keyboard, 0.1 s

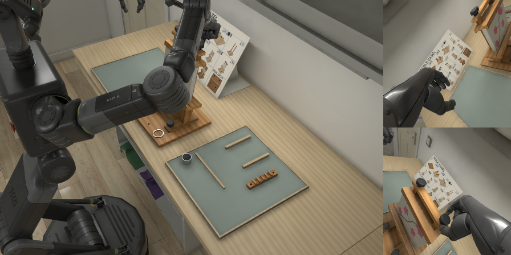R 29 655 1083, -10 99 4, 46 1 89, 15, tips 15 27 124, 15 68 126, 6 45 69, -10 42 62, -22 40 55. L -257 696 1433, 0 100 0, -100 0 -3, 37, tips 15 -21 124, 21 -73 125, 4 -73 125, -12 -73 122, -27 -75 109. Base. Camera 1887, 0 70 71, 100 0 0

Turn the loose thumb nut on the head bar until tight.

R> z6 thumb 0 -1 0 index 0 2 0
